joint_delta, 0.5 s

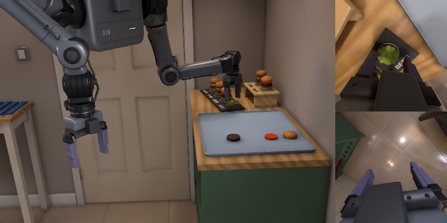R joints -46 123 10 122 -44 0 138, 352 -401 1045, 0 0 -100, 0 -100 0, 94. L joints -3 9 52 95 40 -103 -105, 217 623 924, 1 0 -100, -25 -97 0, 66. Torso joints 583. Base. Camera 1095 -907 1460, -62 71 -33, 76 64 -6

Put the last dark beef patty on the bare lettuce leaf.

L446462328602503489629500 B500500500
